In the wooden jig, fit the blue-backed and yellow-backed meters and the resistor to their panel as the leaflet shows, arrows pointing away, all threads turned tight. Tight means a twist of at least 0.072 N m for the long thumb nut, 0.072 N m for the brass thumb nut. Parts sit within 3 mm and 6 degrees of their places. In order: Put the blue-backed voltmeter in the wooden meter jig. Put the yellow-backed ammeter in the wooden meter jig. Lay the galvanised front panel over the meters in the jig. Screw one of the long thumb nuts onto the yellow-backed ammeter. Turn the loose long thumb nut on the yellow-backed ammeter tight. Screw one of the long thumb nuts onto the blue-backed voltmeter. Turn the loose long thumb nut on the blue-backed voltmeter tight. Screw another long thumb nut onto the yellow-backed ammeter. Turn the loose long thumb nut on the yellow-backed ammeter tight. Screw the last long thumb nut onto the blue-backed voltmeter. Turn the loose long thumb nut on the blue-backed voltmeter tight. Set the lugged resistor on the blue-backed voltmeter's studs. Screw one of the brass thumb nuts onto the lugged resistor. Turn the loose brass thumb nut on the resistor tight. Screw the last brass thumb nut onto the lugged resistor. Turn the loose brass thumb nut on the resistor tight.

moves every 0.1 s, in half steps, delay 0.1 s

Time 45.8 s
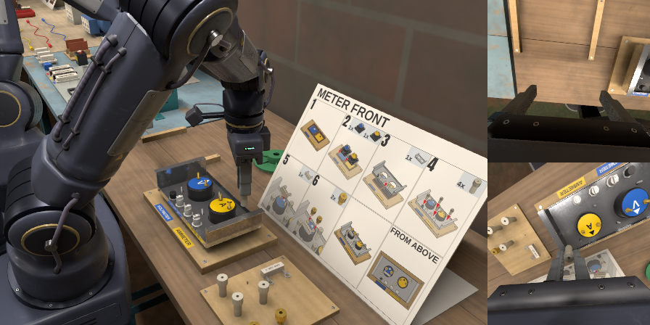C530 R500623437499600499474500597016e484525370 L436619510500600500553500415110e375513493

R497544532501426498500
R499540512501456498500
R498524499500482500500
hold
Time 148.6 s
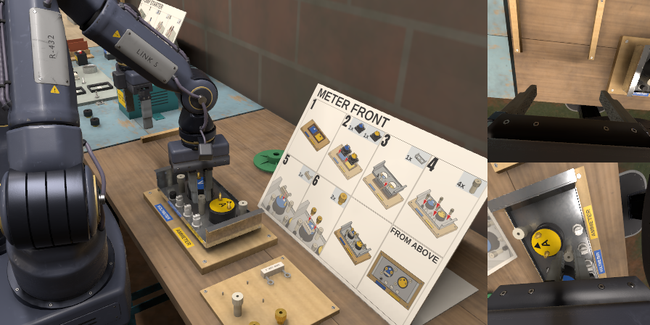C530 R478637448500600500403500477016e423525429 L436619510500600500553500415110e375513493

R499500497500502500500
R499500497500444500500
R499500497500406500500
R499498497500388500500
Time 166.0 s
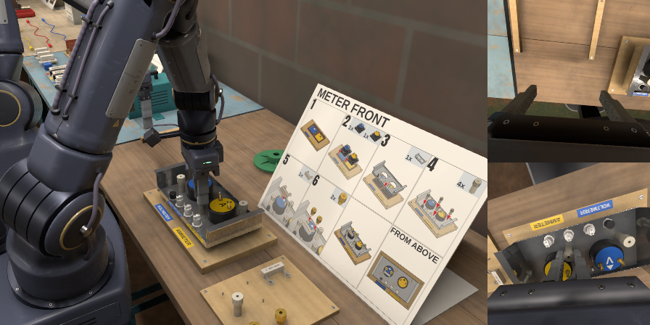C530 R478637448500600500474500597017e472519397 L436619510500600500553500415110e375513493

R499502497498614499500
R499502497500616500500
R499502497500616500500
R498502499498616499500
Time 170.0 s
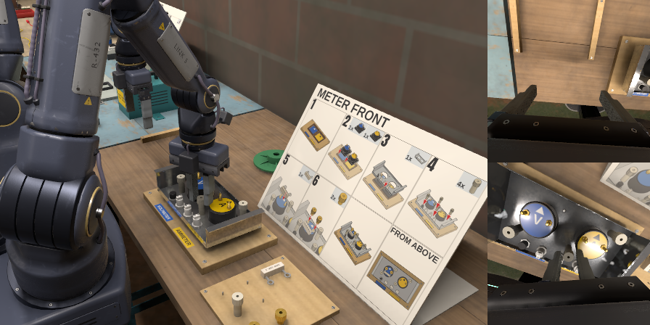C530 R478637448500600499592500461025e452516410 L436619510500600500553500415110e375513493

R501500498502388501500
R499498497500386500500
R499498497500386500500e528504480
R498498499500386500500
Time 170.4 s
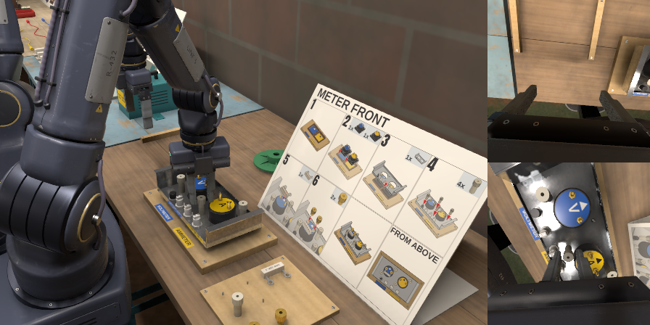C530 R478637448500600500592501538025e461516405 L436619510500600500553500415110e375513493

R498498499502388501500
R499500497502390501500
R499500497500388500500
R498500499500388500500
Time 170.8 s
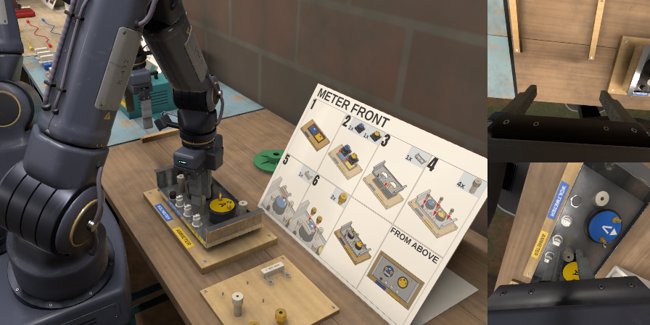C530 R478637448499600500536500593025e467518400 L436619510500600500553500415110e375513493

R498498499500390500500
R499498497502386501500
R499498497502386501500e525510485
R498500499502394501475
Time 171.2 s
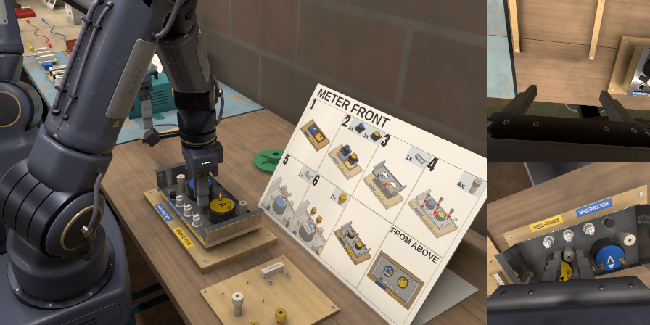C530 R478637448500600500458500591025e474520397 L436619510500600500553500415110e375513493

R498500499500428500500
R499500497500464500500
hold
hold
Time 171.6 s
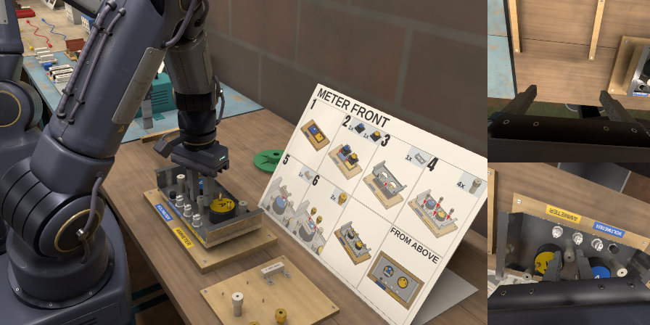C530 R478637448500600500418500557025e477521395 L436619510500600500553500415110e375513493

hold
hold
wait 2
R501500498500544500500
R499500497500590500500
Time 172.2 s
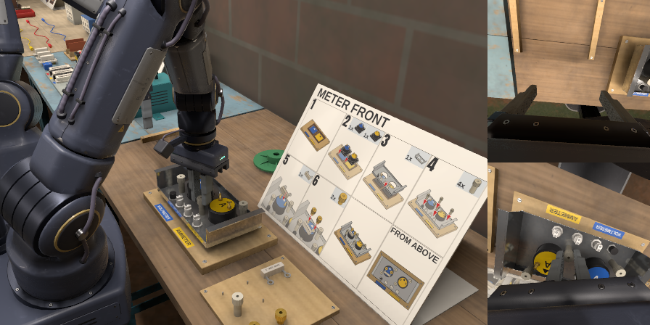C530 R478637448499600500417500556016e477521395 L436619510500600500553500415110e375513493

R499500497498612499500
R499500497498616499500
R499500497498614499500
R499500497498614499500e465490522
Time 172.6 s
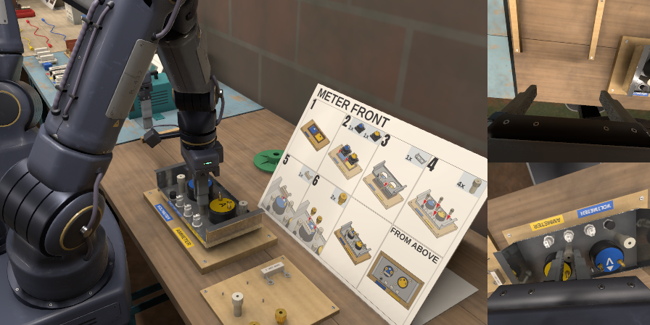C530 R478637448499600500473500596016e472519397 L436619510500600500553500415110e375513493

R499500497498614499500
R499500497498614499500
R499500497498614499500
R499500497498612499500
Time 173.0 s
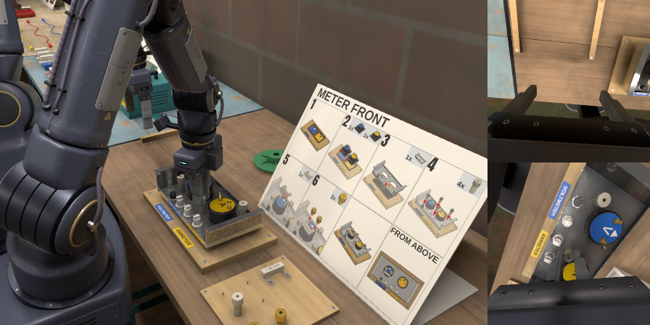C530 R478637448499600500551500586016e466517401 L436619510500600500553500415110e375513493

R499500497498612499500e463494525
R499500497498612499500
R499500497500614500500
R499500497500614500500
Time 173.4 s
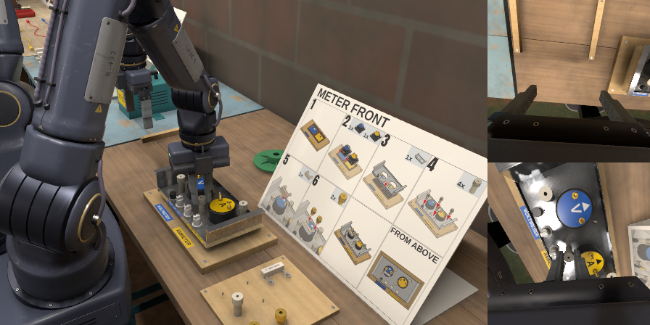C530 R478637448500600500597500522016e458516406 L436619510500600500553500415110e375513493

R499500497498612499500e458500529
R499500497498610499500
R499500497500590500500
R499500497500570500500
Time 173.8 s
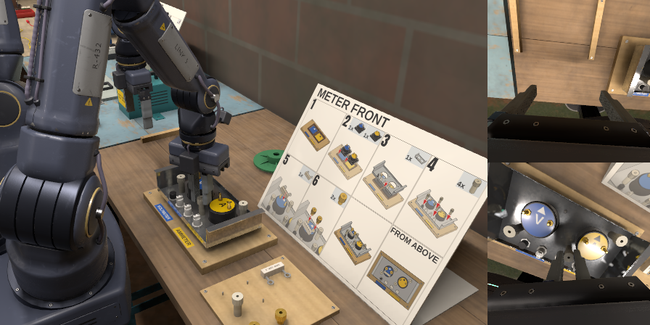C530 R478637448500600500584500446016e451516410 L436619510500600500553500415110e375513493

R499500497498556499500
R498500499498552499500
R498500499500540500500
R499500497500526500500
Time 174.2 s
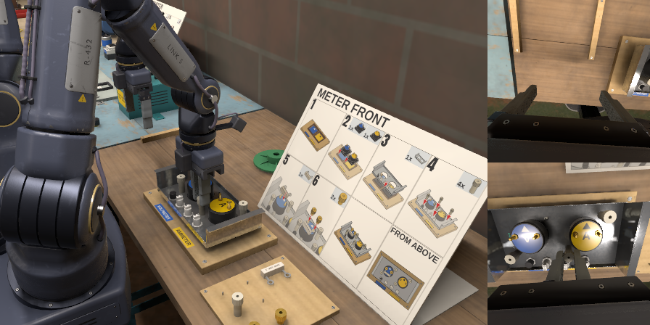C530 R478637448500600500552500415016e446516413 L436619510500600500553500415110e375513493

R499500497500520500500
R499500497500520500500e486504513
R499500497500518500500
R499500497500518500500
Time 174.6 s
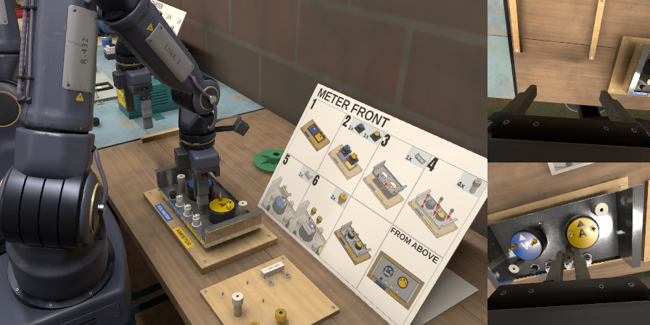C530 R478637448500600500537500407016e444516415 L436619510500600500553500415110e375513493

R499500497500518500500
R499500497500518500500
R499500497500518500500
R499500497500520500500
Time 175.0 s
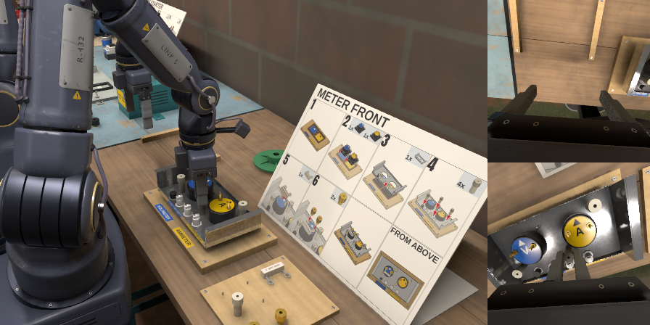C530 R478637448500600500526500403016e442517416 L436619510500600500553500415110e375513493

R499500497500520500500
R499498497500492500500
hold
hold
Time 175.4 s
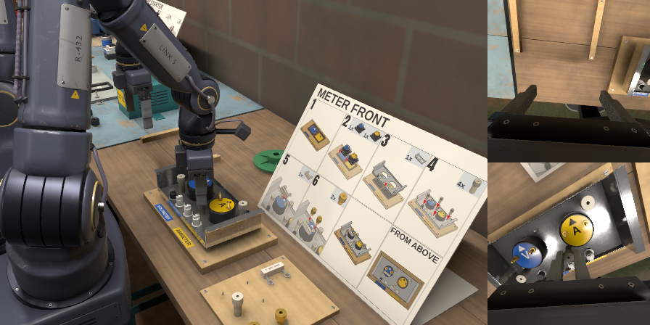C530 R478637448500600500518500402016e442517417 L436619510500600500553500415110e375513493

hold
hold
R498498499500508500500
R498498499500516500500
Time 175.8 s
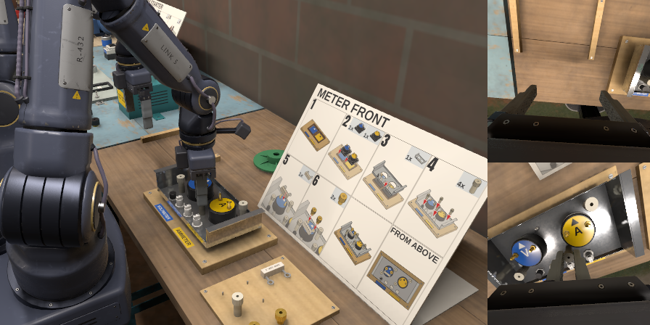C530 R478637448500600500522500402016e442517416 L436619510500600500553500415110e375513493

R499498497500520500500
R499498497500520500500
hold
R499498497500506500500
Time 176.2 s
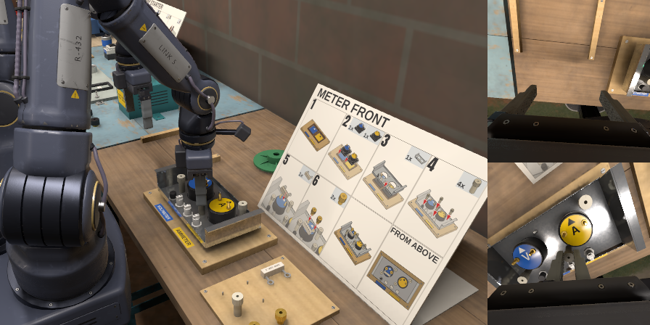C530 R478637448500600500510500400016e441517417 L436619510500600500553500415110e375513493

hold
hold
R499498497500502500510
hold
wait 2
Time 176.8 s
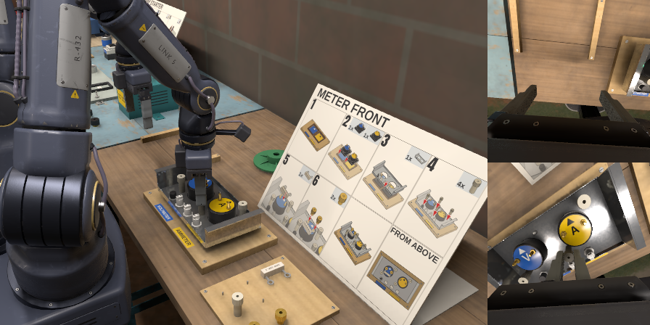C530 R478637448500600500509500400017e441517417 L436619510500600500553500415110e375513493

hold
hold
R498492499
R498478499
R503462485500490500500
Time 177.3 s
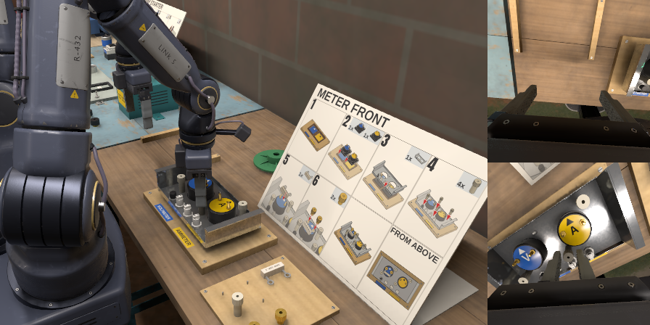C530 R478637448500600500508500400026e440517417 L436619510500600500553500415110e375513493

R512454457500474500500
R521462427500458500505
R526482406500444500500
R530496397500436500500
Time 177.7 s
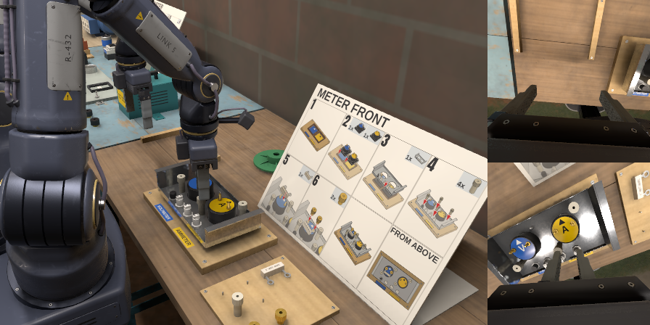C530 R480629441500600500525500403026e441512405 L436619510500600500553500415110e375513493

R532500391500432500500
R532500391498434499500
R530500390499432497500e520500407
R530500390499432497500
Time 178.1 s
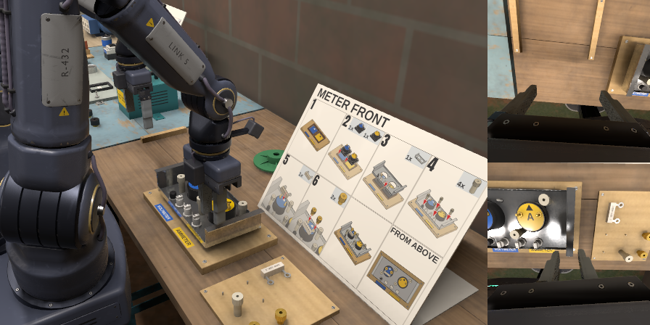C530 R488628417500600501570501428031e450510380 L436619510500600500553500415110e375513493

R531502392498434499500
R531508395498436499500
R529520401498440499500
R521532424498454499500
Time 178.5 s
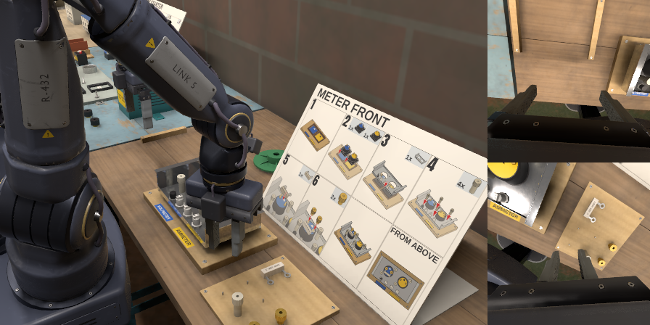C530 R493629398500600501593500462031e452511366 L436619510500600500553500415110e375513493

R512536457497474501500
R504528483497490501500
R501514496
hold
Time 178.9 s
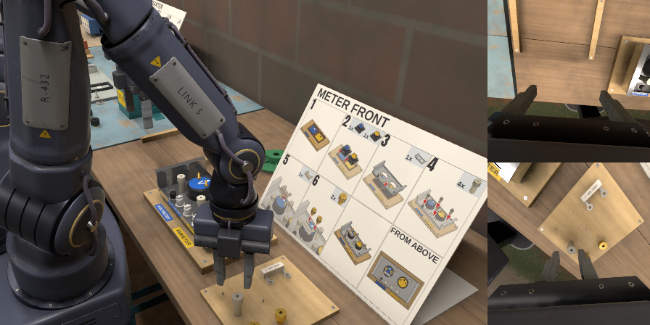C530 R496636387499600500599501484031e457512371 L436619510500600500553500415110e375513493

hold
hold
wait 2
R499498502
hold
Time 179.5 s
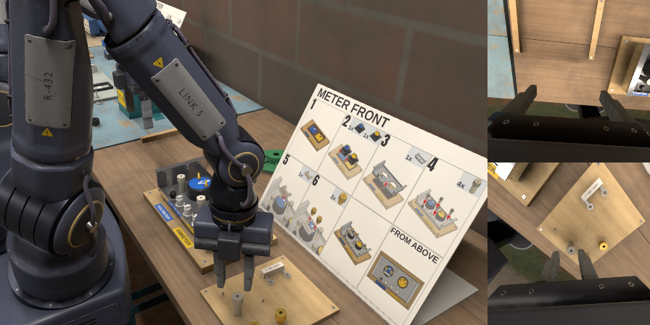C530 R496636387500600500599500484031e457512371 L436619510500600500553500415110e375513493

hold
hold
R499506497
R502516494
R502528494
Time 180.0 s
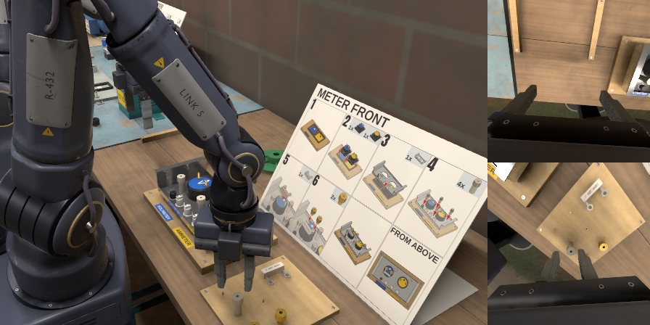C530 R496637387500600500599500484031e457512372 L436619510500600500553500415110e375513493

R501532496
R499526497
R499516497
R498508499
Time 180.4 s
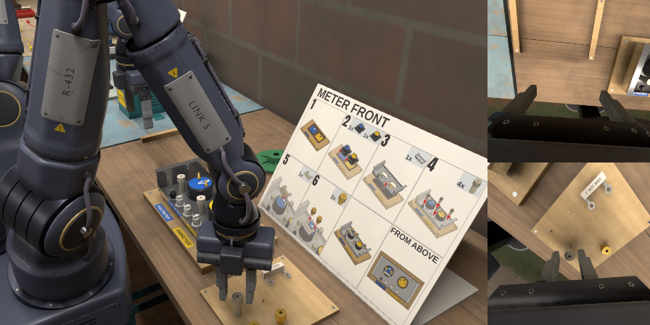C530 R497643386500600500599500484031e464514378 L436619510500600500553500415110e375513493

hold
hold
R498498499501500498469
hold
